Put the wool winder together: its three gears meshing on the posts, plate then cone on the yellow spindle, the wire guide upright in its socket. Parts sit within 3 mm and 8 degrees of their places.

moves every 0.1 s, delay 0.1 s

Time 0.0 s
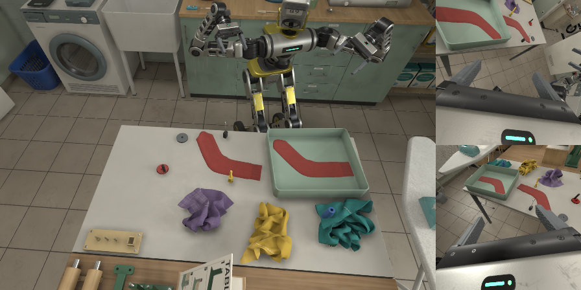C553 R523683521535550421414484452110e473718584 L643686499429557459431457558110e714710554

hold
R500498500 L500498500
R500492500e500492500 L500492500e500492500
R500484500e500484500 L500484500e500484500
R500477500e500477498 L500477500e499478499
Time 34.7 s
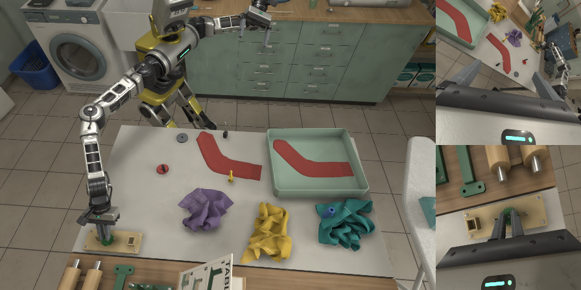C553 R398749326495586450400500509028e382688422 L540661505480557420410457491110e550685595

hold
hold
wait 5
R500501500
hold
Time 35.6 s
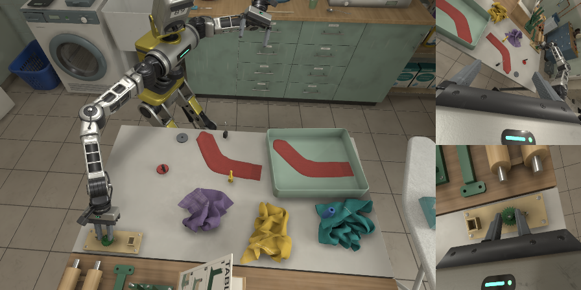C553 R397749326495586450400500509028e382688422 L540661505480557420410457491110e550685595

hold
hold
R501488505
R503477513
R508473525501499500500
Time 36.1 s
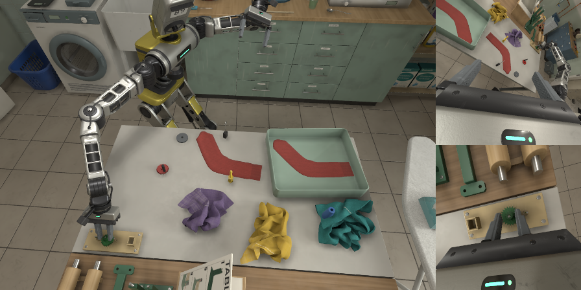C553 R398746328495586450400500509028e378687425 L540661505480557421410457491110e550685595

R516478536502497500500e474500519
R522486544503496500500
R526494548504496500500
R527497550504495500500
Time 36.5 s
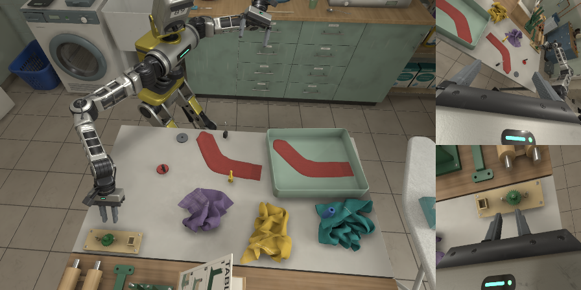C553 R405737344497588452400499505028e368686433 L540661505480557421410457491110e550685595

R528497550505495500500e487498514
R528497550505495500500e490501511
R529497549505495499500e492502509
R528497550505495499500
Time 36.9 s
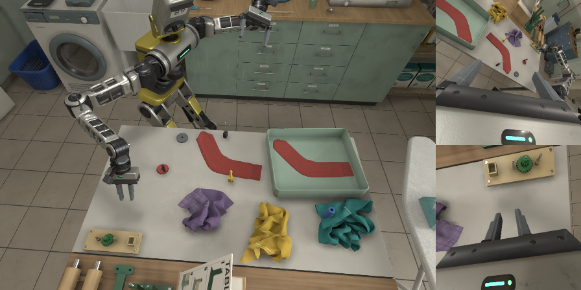C553 R417736365500590457400499498028e364686439 L540661505480557421410457491110e550685595

R528497550505495500500
R528497550504495500500
R528497550504495500500e502502498
R528497551505495500500
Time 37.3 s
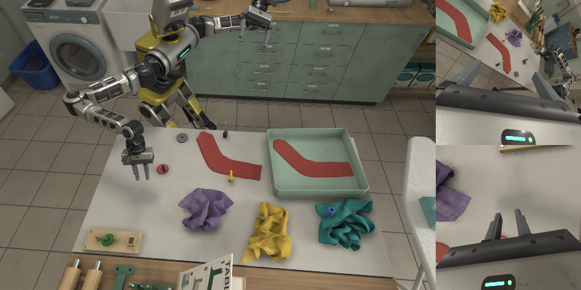C553 R429734387503592461400499490028e363685440 L540661505480557420410457491110e550685595

R527497549505495500500
R522498540504496500500
R517498529503497500500
R510500516
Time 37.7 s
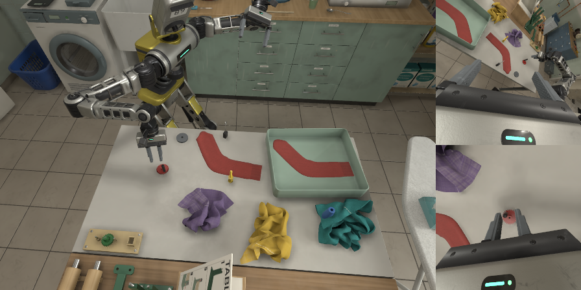C553 R439732405505594466401500484028e366685436 L540661505480557420410457491110e550685595

hold
R500500501
hold
R500500500
hold
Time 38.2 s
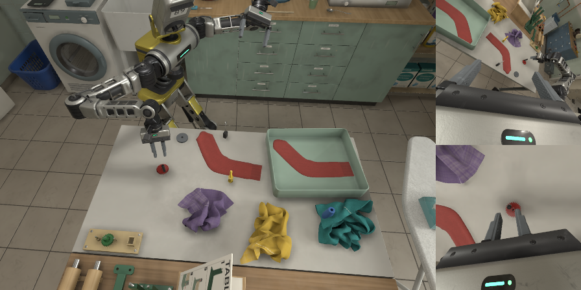C553 R441732408505594467401500483028e366685435 L540661505480557420410457491110e550685595

hold
R500510499501500500508
R501521497
R501529495
R501531495e502502497
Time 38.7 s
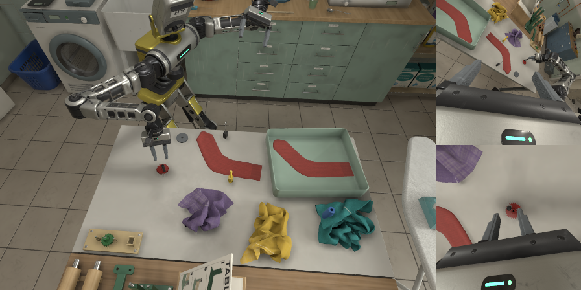C553 R441740407505595468401500483036e367684435 L540661505480557420410457491110e550685595

R501527496
R501521497
R500516498
R500513498
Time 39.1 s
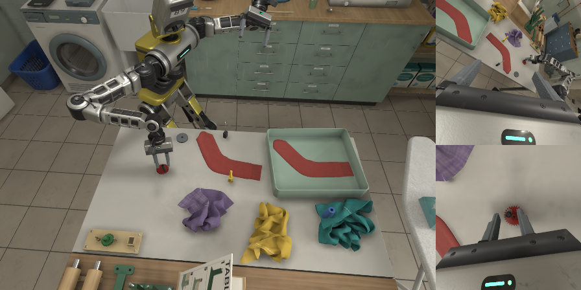C553 R441751405505595468401500483036e368685433 L540661505480557420410457491110e550685595

R500507498
hold
R500500500
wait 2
R500499500498502500500
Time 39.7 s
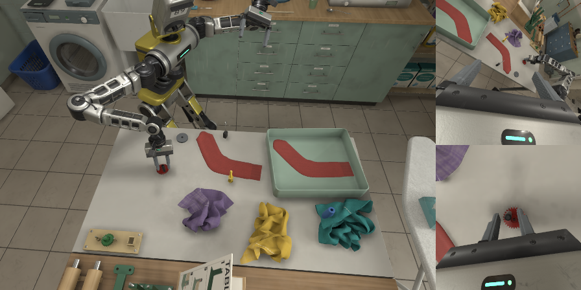C553 R441752405505595468401500483036e368685433 L540661505480557420410457491110e550685595

R500499500495504499500
R501500500493505499500
R500499500492507499500
R500499501493507499500
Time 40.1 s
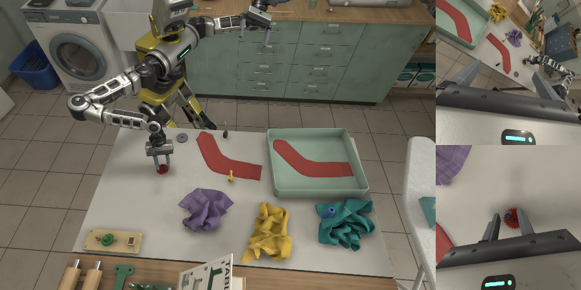C553 R441752405504592461401500489036e369685432 L540661505480557420410457491110e550685595

R500500501495505499500
R500500500497502500500
hold
hold
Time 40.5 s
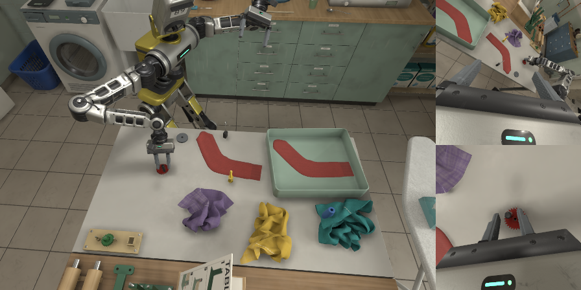C553 R441751405502589454400500495036e370685432 L540661505480557420410457491110e550685595

R500500500500500500464
hold
hold
hold
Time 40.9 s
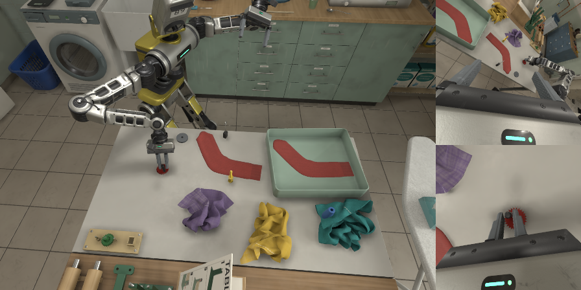C553 R441751405502589454400500495012e370685432 L540661505480557420410457491110e550685595

R500498500
R499489498
R496480494
R487481480500502500500
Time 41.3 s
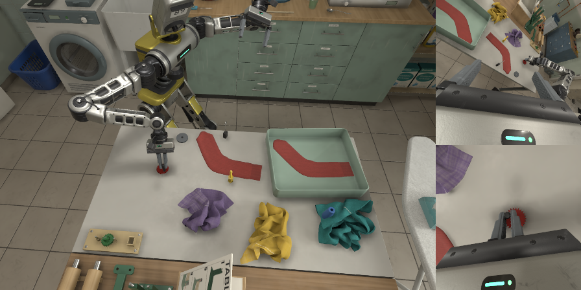C553 R441748404502589454400500495011e368684433 L540661505480557420410457491110e550685595

R478486464500503500500e486500515
R473490457500503500500e487501515
R472492456500503500500e492501510
R472492456499504500500e496499506
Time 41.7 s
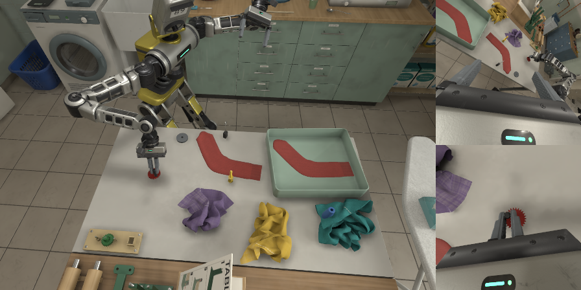C553 R431742389501589455400500499011e363685439 L540661505480557420410457491110e550685595

R472492456499504500500e499500502
R472492456500504500500e501501499
R472491456500504500500e503501496
R472492456499503500500e505501494
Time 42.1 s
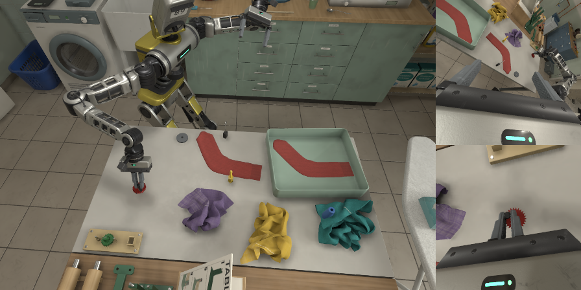C553 R419739370498589455400501505011e364685439 L540661505480557420410457491110e550685595

R473492456499503500500e508503490
R473492457499504501500
R473492457499504501500
R473492456499503500500
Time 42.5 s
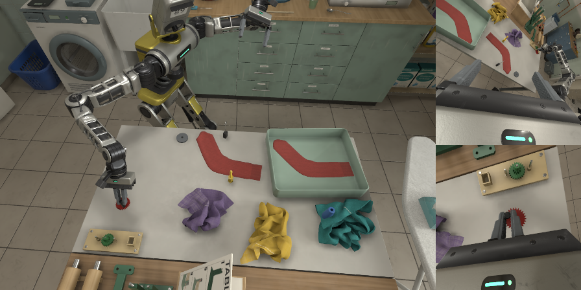C553 R407736351496589455401500511011e368685434 L540661505480557420410457491110e550685595

R473492456499503500500
R472492456499504501500
R474493458499504501500
R481500468
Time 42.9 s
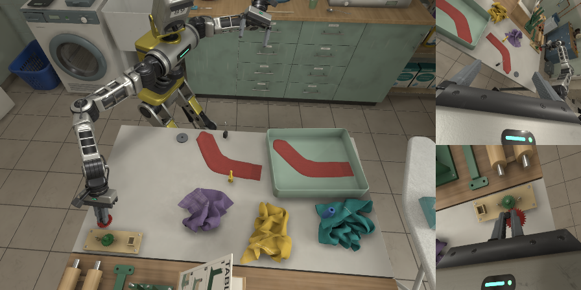C553 R395732332493589455401501516011e379686424 L540661505480557420410457491110e550685595

R487507479499502501500
R494510489
R498509496
R500506500500500500500
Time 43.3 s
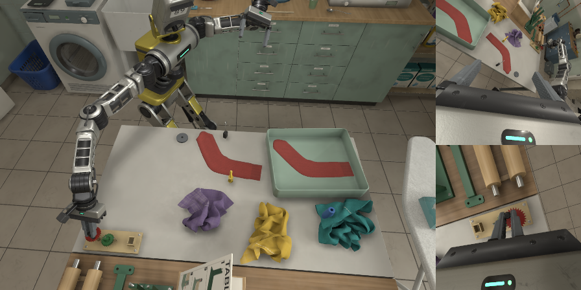C553 R390735324492589455402500518011e384687421 L540661505480557420410457491110e550685595

hold
hold
hold
hold
R500502500500503500500
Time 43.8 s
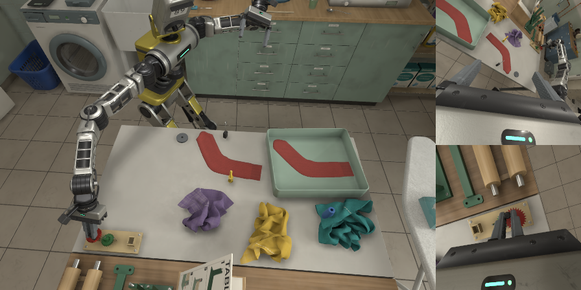C553 R390736324492589455402500518011e384687421 L540661505480557420410457491110e550685595

R500504499500505500500
R500506499500505500500
R499506500500504500500
R500506500500503500500
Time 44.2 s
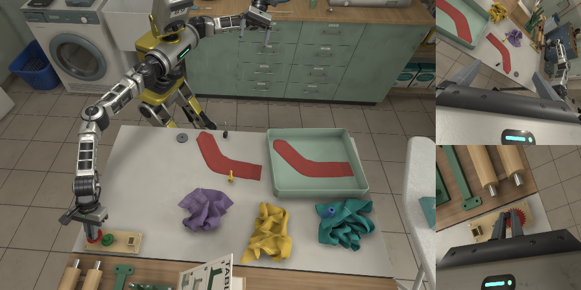C553 R390738324489589455403500525011e385687420 L540661505480557420410457491110e550685595

R500506500
R500505500
hold
hold
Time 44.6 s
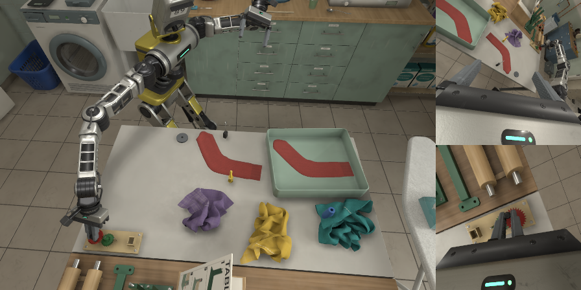C553 R390740324488589456403500526011e386687420 L540661505480557420410457491110e550685595

hold
R501504500500499500500
R501508500500497500500
R501507500500493500500
R502504501500489500500
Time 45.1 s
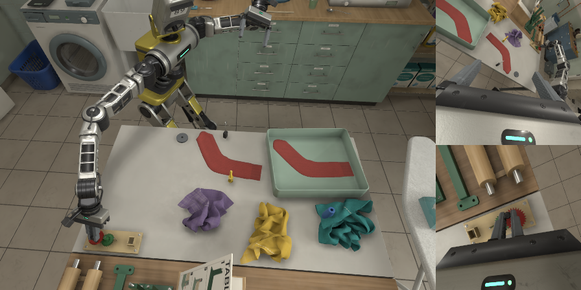C553 R390743324492589455402500519011e385687420 L540661505480557420410457491110e550685595

R502502501500488500500
R501502500500490500500
R501504500
R501506500500498500500
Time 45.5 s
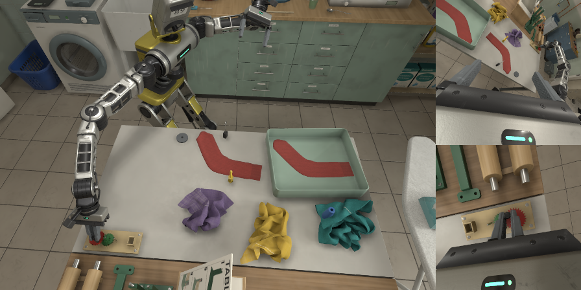C553 R391744325497589454400500507011e384687421 L540661505480557420410457491110e550685595

hold
R500502500
hold
R500500500
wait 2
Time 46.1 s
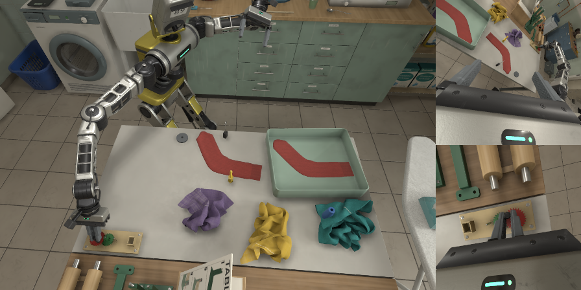C553 R391745325497589454400500507011e384687421 L540661505480557420410457491110e550685595

R500500500500500499514
hold
hold
hold
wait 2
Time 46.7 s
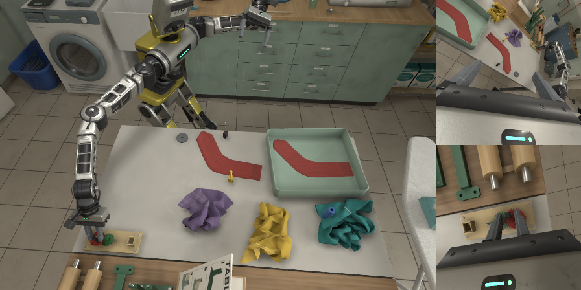C553 R391745325498589454400501507025e384687421 L540661505480557420410457491110e550685595

R502493509
R507486519e476497515
R520486524500496500500e476498516
R535493526500492500500e483498512
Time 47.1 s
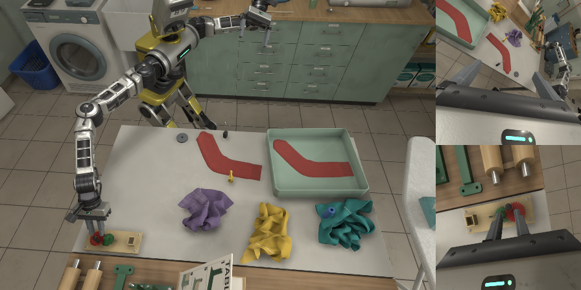C553 R395741331499589454400501504025e377686426 L540661505480557420410457491110e550685595

R544497528501490500500e489497508
R545498529501490500500e493498505
R546497529501490500500e495500504
R547497529501490500500
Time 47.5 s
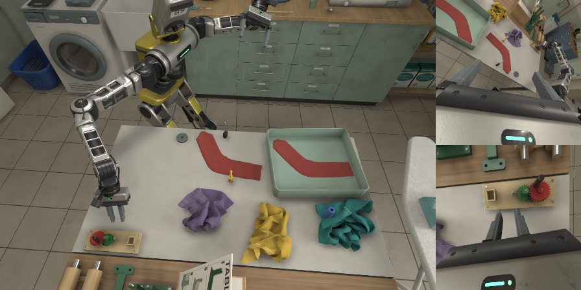C553 R416739345506589455401500488025e373685429 L540661505480557421410457491110e550685595

R546497529501490500500
R546498529501490500500
R546498529501490500500
R547497529501490500500
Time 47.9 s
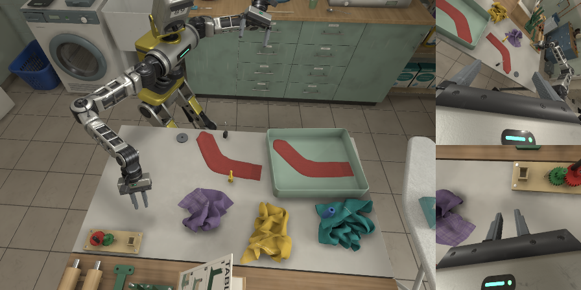C553 R434738356511589456403500475025e374685428 L540661505480557420410457491110e550685595

R546497529501490500500
R546497529501490500500
R546498529501490500500
R546497529501490500500
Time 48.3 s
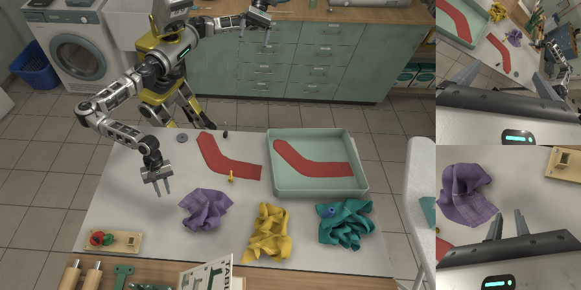C553 R456737370518590460409500459025e380686423 L540661505480557420410457491110e550685595

R546497530501491500500
R546497530500491500500
R546497529500490500500
R546498529501490500500
